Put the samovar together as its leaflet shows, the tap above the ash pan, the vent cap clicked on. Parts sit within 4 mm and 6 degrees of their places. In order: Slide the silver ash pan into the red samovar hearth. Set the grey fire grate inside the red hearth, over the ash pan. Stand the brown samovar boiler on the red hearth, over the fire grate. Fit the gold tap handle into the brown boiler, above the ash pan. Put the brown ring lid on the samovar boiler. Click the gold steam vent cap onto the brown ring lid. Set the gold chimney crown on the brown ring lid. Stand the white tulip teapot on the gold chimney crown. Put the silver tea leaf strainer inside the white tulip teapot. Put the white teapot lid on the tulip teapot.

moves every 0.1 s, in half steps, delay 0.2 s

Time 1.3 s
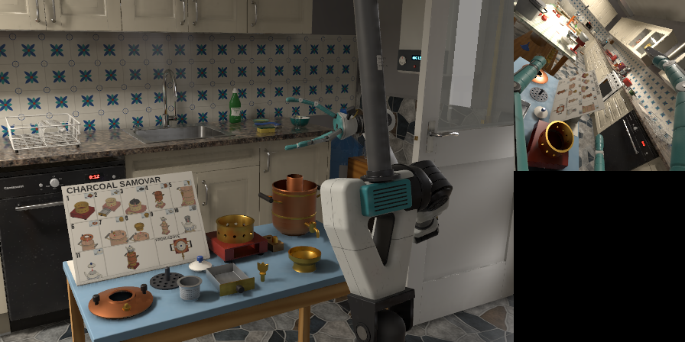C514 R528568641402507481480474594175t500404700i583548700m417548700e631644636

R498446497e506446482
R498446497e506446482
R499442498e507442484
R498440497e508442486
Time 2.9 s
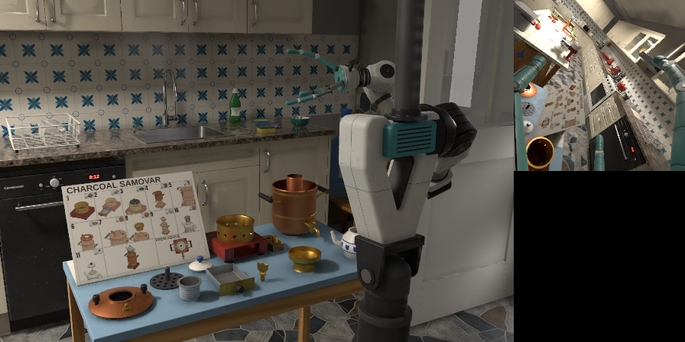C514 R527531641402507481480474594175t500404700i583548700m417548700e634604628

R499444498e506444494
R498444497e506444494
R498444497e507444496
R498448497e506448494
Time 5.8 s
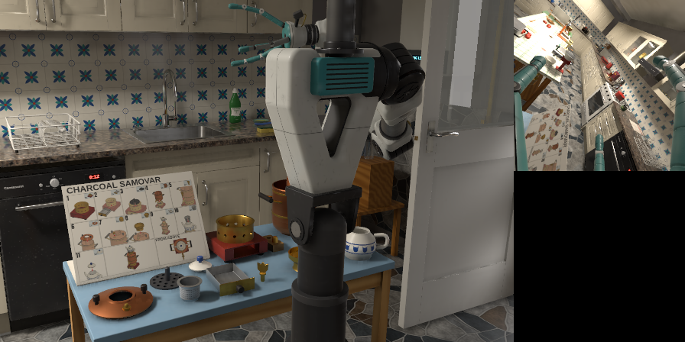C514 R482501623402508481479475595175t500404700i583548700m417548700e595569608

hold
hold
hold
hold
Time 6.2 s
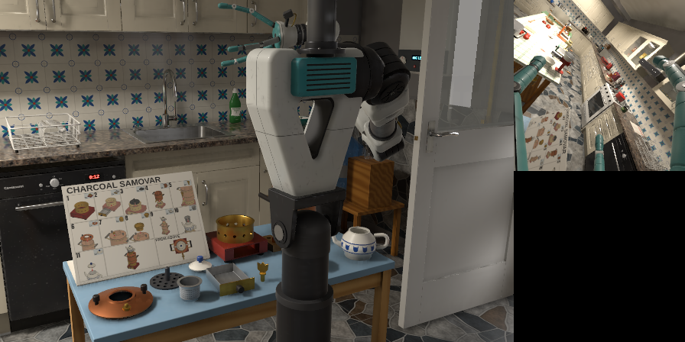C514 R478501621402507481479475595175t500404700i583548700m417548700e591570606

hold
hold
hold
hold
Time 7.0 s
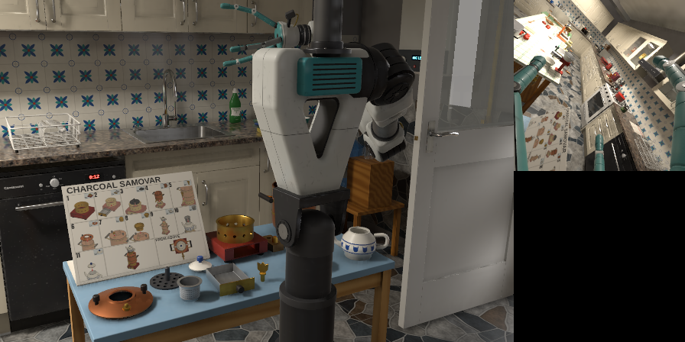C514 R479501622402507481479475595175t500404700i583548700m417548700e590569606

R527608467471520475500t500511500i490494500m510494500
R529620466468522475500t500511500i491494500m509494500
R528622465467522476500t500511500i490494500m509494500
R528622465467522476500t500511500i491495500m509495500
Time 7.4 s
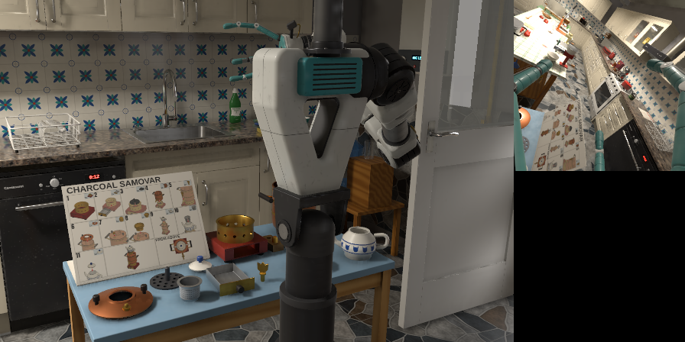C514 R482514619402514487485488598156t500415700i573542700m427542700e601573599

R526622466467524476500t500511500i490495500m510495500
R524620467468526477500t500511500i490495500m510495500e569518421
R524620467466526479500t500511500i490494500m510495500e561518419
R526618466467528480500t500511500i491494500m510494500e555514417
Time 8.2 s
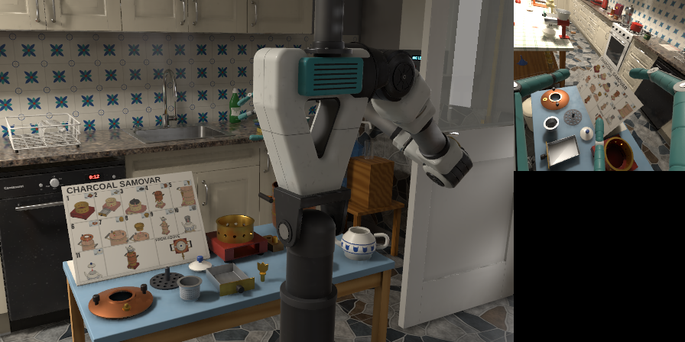C514 R492558610408538506517527595101t500444700i549528700m451529700e625580573

R523616468469532484500t500512500i490494500m510494500
R524614469469532484500t500512500i489494500m510494500
R525616468470534485500t500512500i489494500m511494500
R525616468472536484500t500513500i489494500m511494500
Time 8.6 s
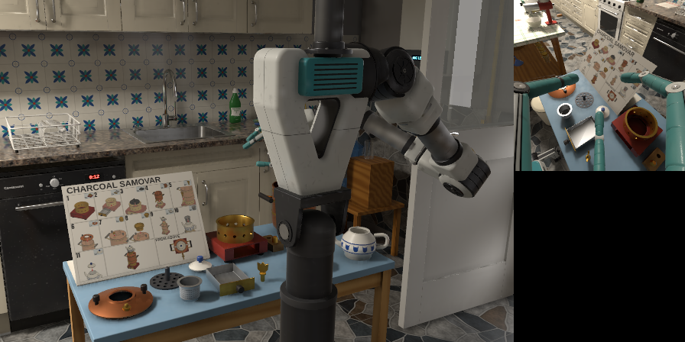C514 R497579606414548513536542583071t500459700i537521700m463521700e630582560

R524616467473538486500t500513500i489494500m511494500e500528400
R523616468474538488500t500502499i498499499m502499499e491530396
R523616468475540489500t500508498i489494497m511494497e482532389
R523616468475540489500t500503500i498498500m502498500e479528389
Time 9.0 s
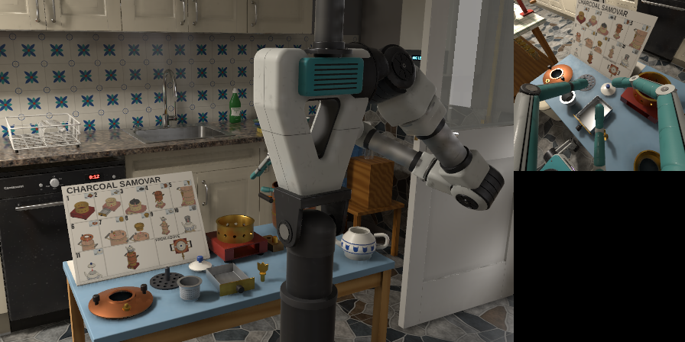C514 R502600601421558521556551566040t500475700i523513700m477514700e632586545

R523616468478540490500i497498501m503498501e472526388
R522616470478540490500t500502500i498499500m502498500e463524389
R519618474479542492500t500513496i483490494m517490494
R518616475477542493500t500499500i499500500m501499500
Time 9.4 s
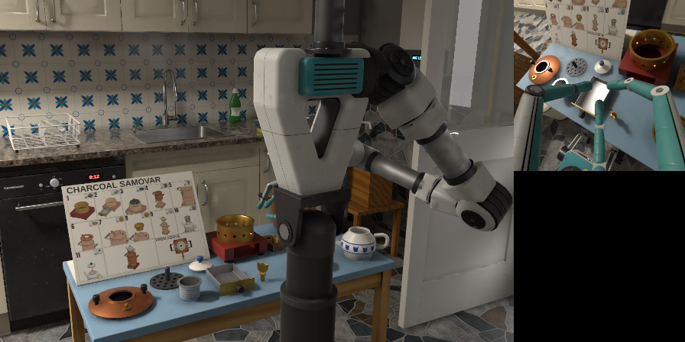C514 R507621597431566529571556543028t500480699i518510699m482511699e628592526

R513612478480540494500t500496501
R505598485480536494500
R496578493485530495500m497502501
R493548500491518496500
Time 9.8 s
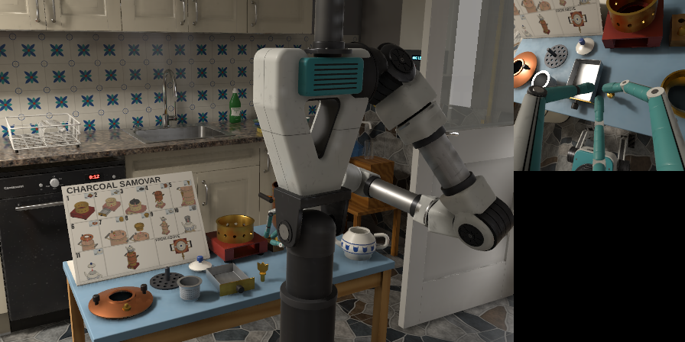C514 R511641593441573535580557517020t500482699i513508698m486508698e619596508

hold
hold
hold
hold
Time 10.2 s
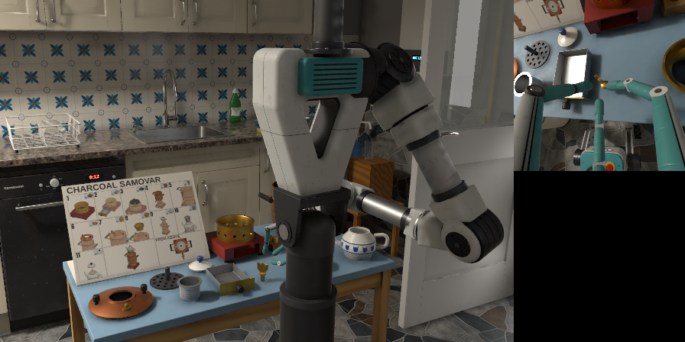C514 R511652593448576538583556502025t500481699i516510699m484509699e611599501

hold
hold
R497498499
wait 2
R500500500502492503500
R505502501504484507500
R513504506507472512500
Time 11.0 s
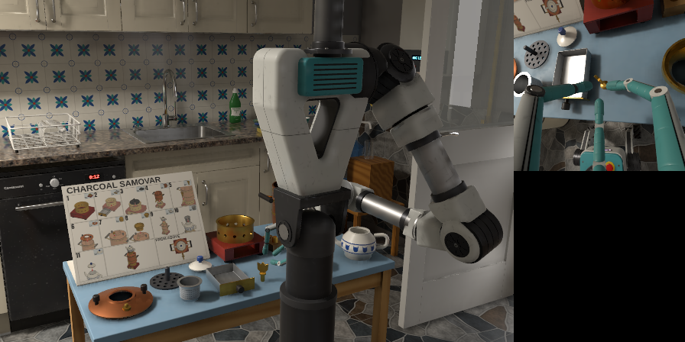C514 R511652593448576538583556502025t500481699i516510699m484509699e611599501

R517504509507466515500
R518506510508462516500e597444595
R518506510508464516500
R515508510507468515500
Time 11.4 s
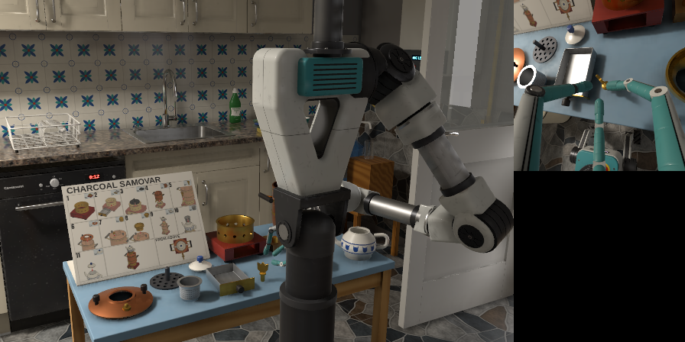C514 R511652593439572532579560515025t500481699i516510699m484509699e622595510

R512506509504474511500
R506504506502484508500
hold
R497498499
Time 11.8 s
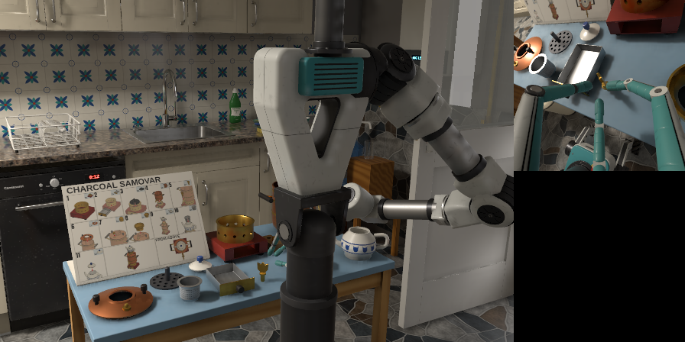C514 R514653594428566522569565531025t500481699i516510699m484509699e634586524

hold
hold
hold
hold
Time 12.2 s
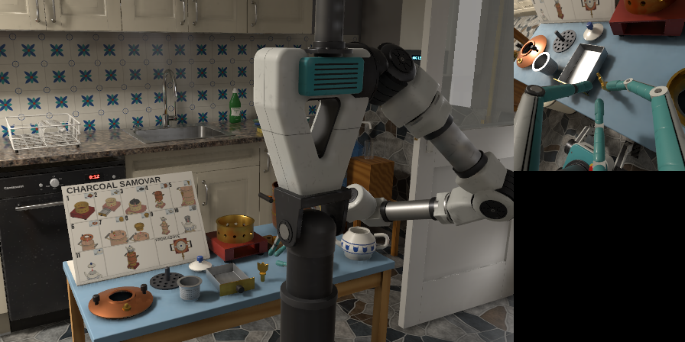C514 R514654595426564520567566534025t500481699i516510699m484509699e635585527

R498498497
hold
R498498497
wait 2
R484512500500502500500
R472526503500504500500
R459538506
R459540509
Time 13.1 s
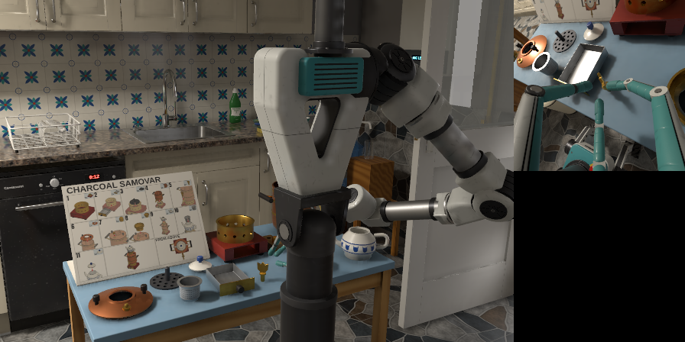C514 R514654594426564520567566534025t500481699i516510699m484509699e635585527

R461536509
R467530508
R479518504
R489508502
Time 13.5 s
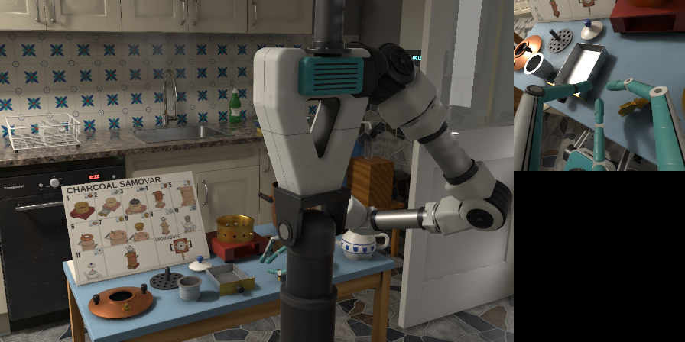C514 R507661596426564521567567533025t500481699i516510699m484509699e628592527

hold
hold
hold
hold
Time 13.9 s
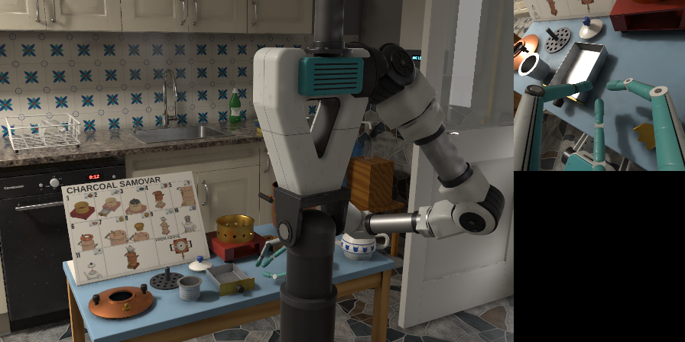C514 R505663597426564521567567533025t500481699i516510699m484509699e626594528

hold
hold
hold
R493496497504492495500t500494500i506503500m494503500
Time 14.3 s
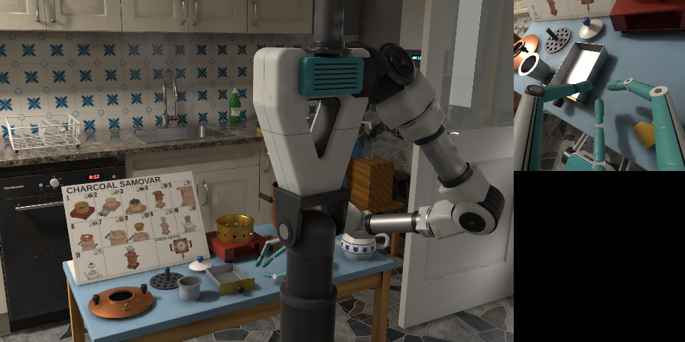C514 R505663597426564521567567533025t500481699i516510699m484509699e626594528

R490494495507484489500t500488500i511506500m489506500
R482490494510472482500t500484500i514508500m486508500
R480488494511466479500t500483500i515509500m485509500
R479486492511462479500t500483500i515509500m485509500
R478486490513460478500t500483500i516509500m484509500
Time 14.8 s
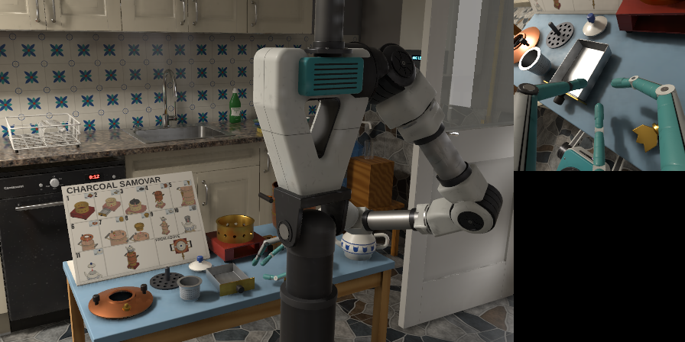C514 R503663596428567518568562540048t500469699i526515699m474515699e625594532

R478486490513460478500t500483500i516509500m484509500
R478488490513460478500t500483500i515509500m485509500
R478488490514462480500t500485500i514508500m486508500e477502563
R478486490515462479500e474502558
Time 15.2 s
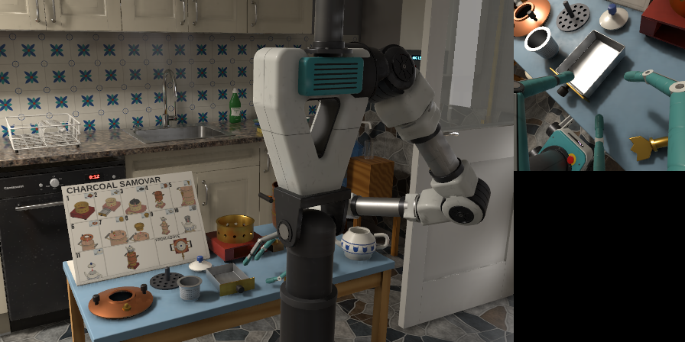C514 R500661594434575507563550559093t500447699i546527700m454526700e624593544

R478486487518462480500
R478486487518462480500m499501500
R478490487518462480500
R478488487519464477500
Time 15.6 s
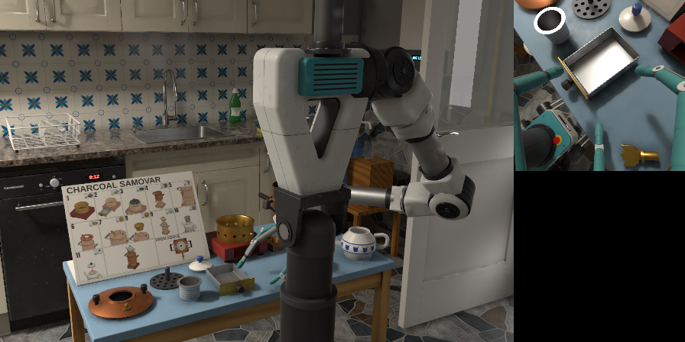C514 R497660592443582501553537576124t500432699i559534700m441534700e619594554

R478488487519464477500
R478488487519464477500
R478488487517462478500
R478488487515462479500
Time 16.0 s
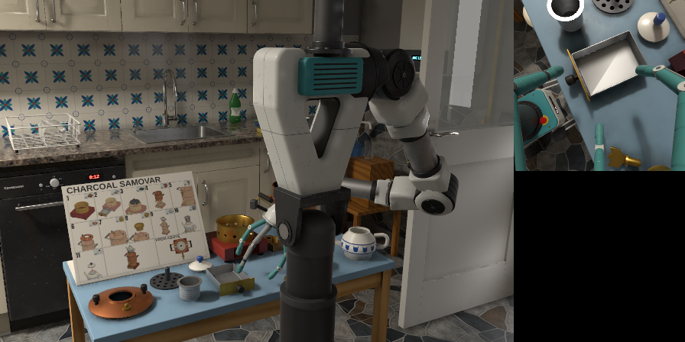C514 R494659590454589499539521590124t500432699i559535700m441534700e613594564

R477488488515462479500
R477488488515462479500e445504540
R478488487513460478500e441504538
R478490487513460478500
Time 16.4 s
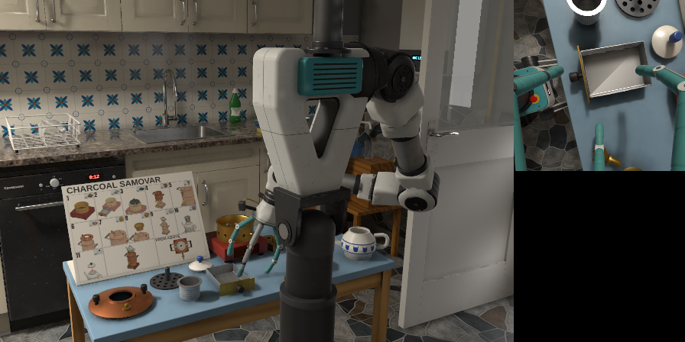C514 R492658589465594499520508598124t500432699i559535700m441534700e604595572

R478490487510460478500
R478490487510460478500
R478490487507460477500
R477490486505460478500
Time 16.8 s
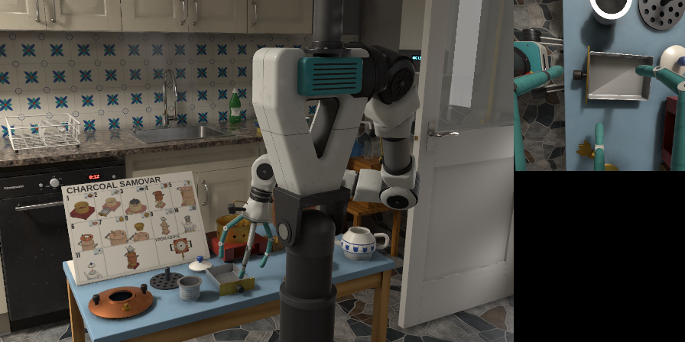C514 R489657587477597500497499600124t500432699i559535700m441534700e593596578

R477492486505460478500
R477492486504462479500
R481494488503466482500e444476543
R486498492501474486500e456468547
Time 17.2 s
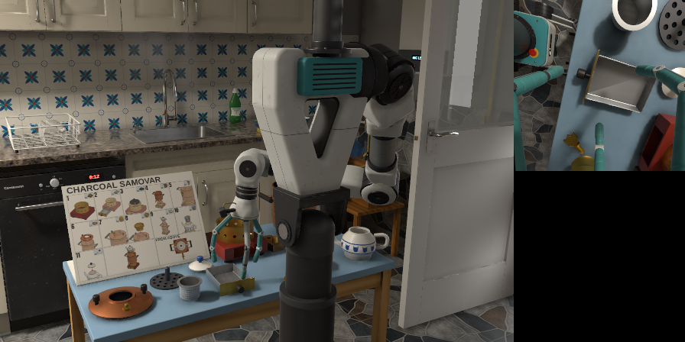C514 R486656585490600500473498596124t500432699i559535700m441534700e581595585

R492498495501484490500
R496500498500492496500
hold
hold
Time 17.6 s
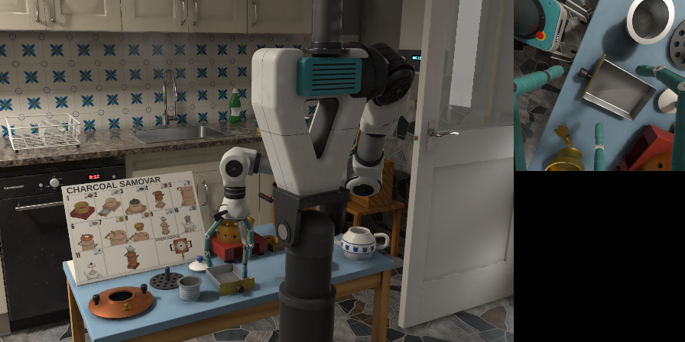C514 R484655584500600500457499590124t500432699i559535700m441534700e573591591

hold
hold
hold
R501498497
hold
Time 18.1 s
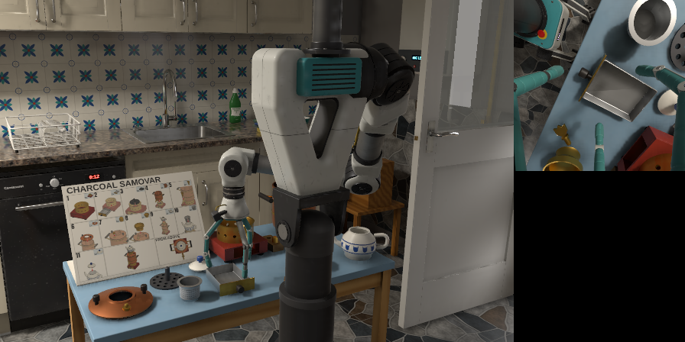C514 R484655584500600500456500590124t500432699i559535700m441534700e572590592

R501498497
R501498497
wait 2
R502518499
R504538502
R504558502
R504560502
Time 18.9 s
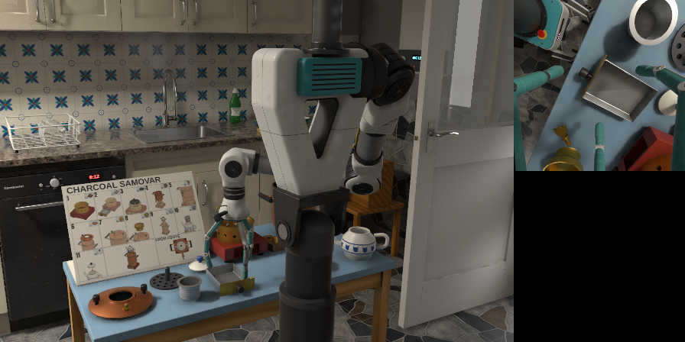C514 R484657584500600500456500590124t500432699i559535700m441534700e573590592

R500556500
R501546497
R501530497
hold
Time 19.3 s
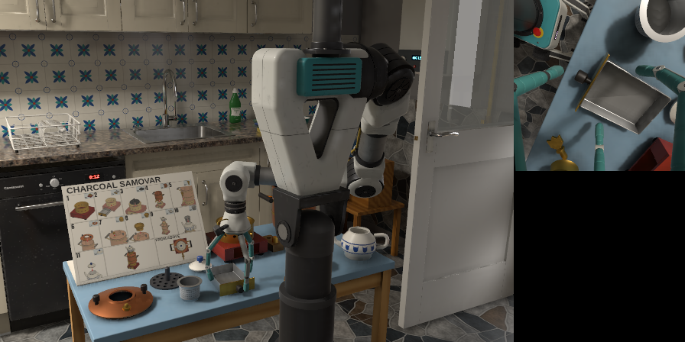C514 R485667584500600500456500590124t500432699i559535700m441534700e574592590

R499502498
hold
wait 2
Rt500503500i498499500m502499500
Rt500506500i496497500m504498500
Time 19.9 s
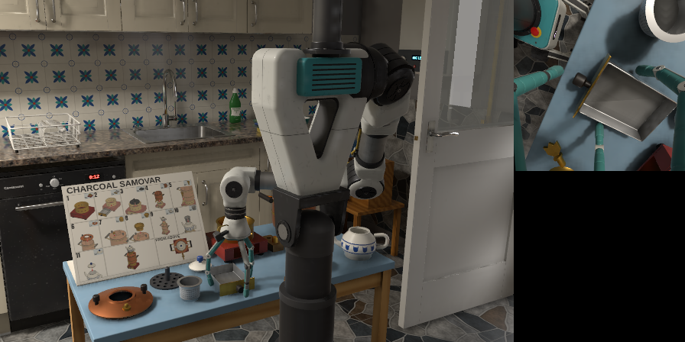C514 R485670584500600500456500590124t500432699i559535700m441534700e574592589

hold
Rt500506500i496497500m504498500
Rt500506500i496498500m504498500
Rt500506500i496498500m504497500
Rt500506500i496498500m504497500
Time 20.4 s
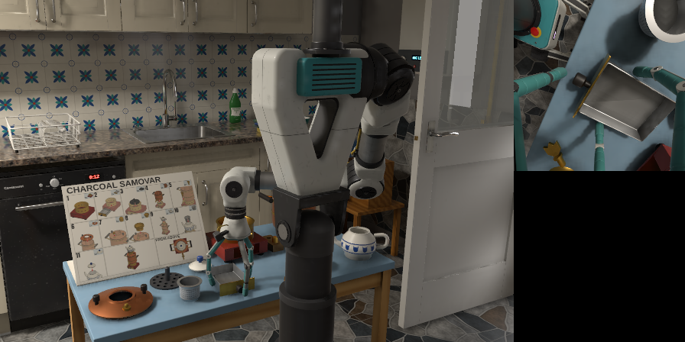C514 R485670584500600500456500590114t500438699i556532700m445532700e574592589

Rt500505500i499500500m504497500
Rt500505500i501501500m504498500
Rt500505500i501501500m504498500
Rt500505500m500501500
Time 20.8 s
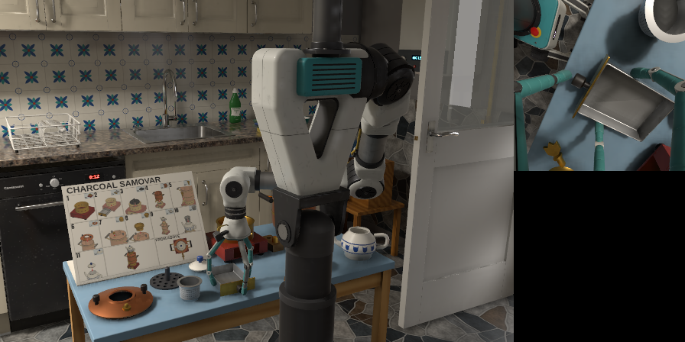C514 R485670584500600500456500590103t500446699i553530699m449529700e574592589

Rt500505500m499501500
Ri493496500m507496500
Rt500512499i482490500m518489499
Rt500519497i472484498m528484497
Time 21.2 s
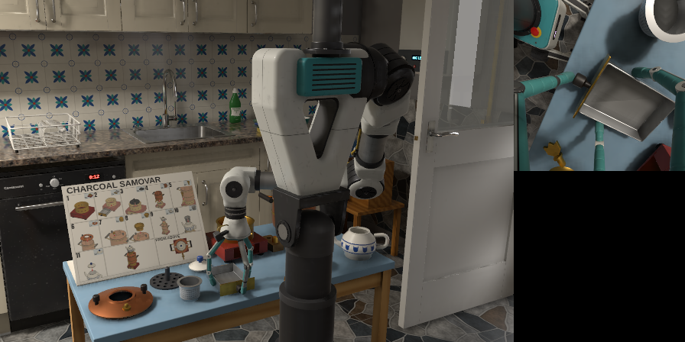C514 R485670584500600500456500590100t500451699i554531699m450529700e574592589

Rt500521496i471484497m528485496
Rt500518497m529487496
Rt500514498i471487497m530488496
Ri470488497
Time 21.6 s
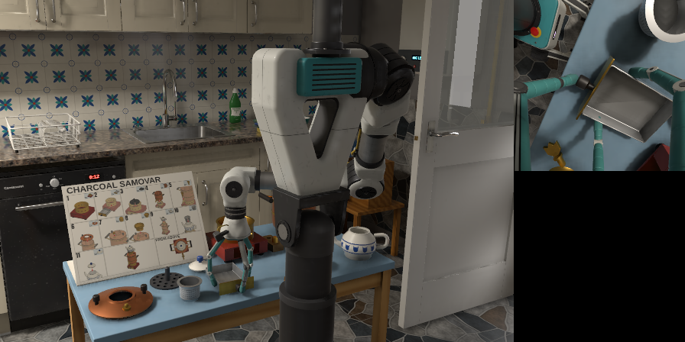C514 R485670584500600500456500590090t500458698i551527700m452525700e574592589

hold
R502496499m530489496
R505482504
R515466514500498500500e518488510
R535458535500496500500i469489497m531489496e539478518
R559462555500494500500e562468521
R582474577500494500500e581458526
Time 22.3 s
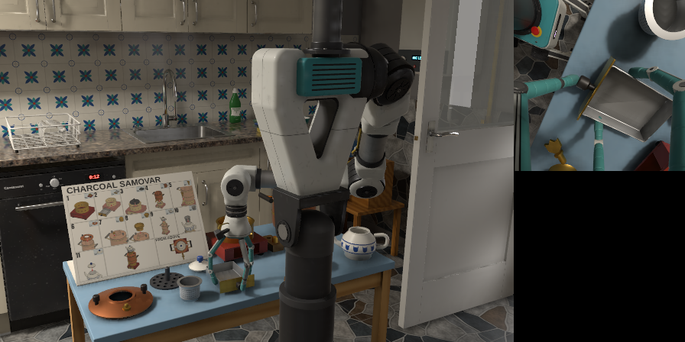C514 R486668585500600500455500590089t500459698i551527700m452526700e575592590

R589482586500494500500i468490496e588454522
R585492582500494500500
R571498571t500512498m532490495
R546506554502496499500i469490497m531491496
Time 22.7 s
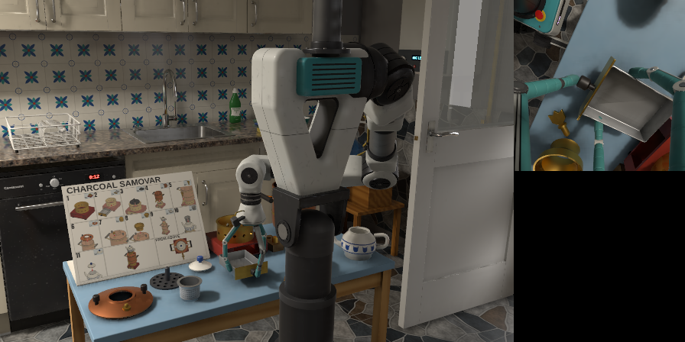C514 R497663597500600500452500588089t500459698i551528700m452526700e586586594

R526512538
R510510520
hold
hold
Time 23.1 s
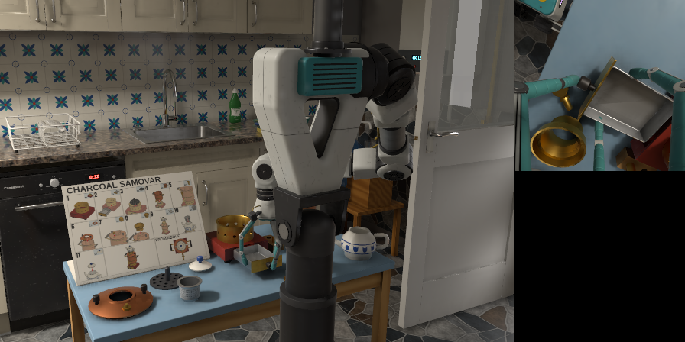C514 R507664608500600500450500587089t500460698i551529700m452527700e595581595

hold
Rt500510499i468491497m532491496
R502498499502500503500
R501498502501498506500
R501498506
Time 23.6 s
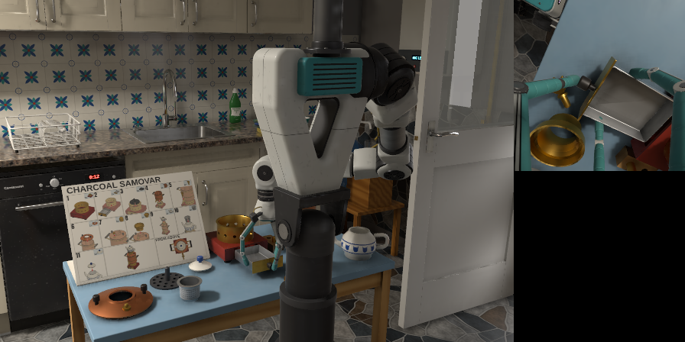C514 R508665609500600500450500587090t500460698i551529700m452527700e595581595

R495498508500500504500
R494498509
R492498510t500508499i468491496m532492495
R492496510
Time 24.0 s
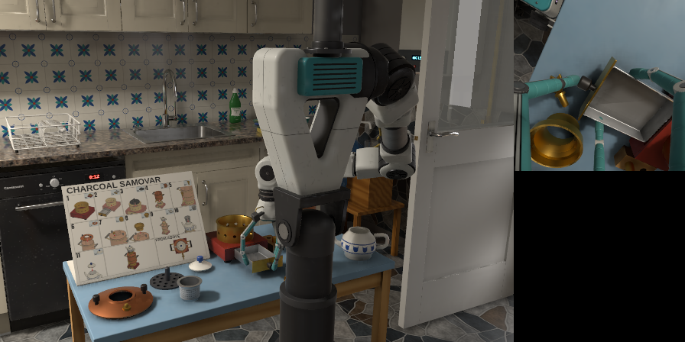C514 R507665610497600500450498586090t500460698i551529700m452527700e596580595

R492496510i468492496
R492496510
R494496509t500507499
R494496509m533492495
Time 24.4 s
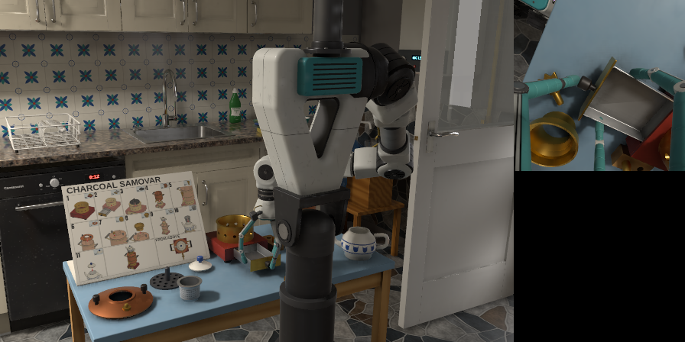C514 R506665612497600500450498587090t500460698i551530700m452528700e595580596

R494496509
R492498510
R492498510
R492496510i468492496m533493495
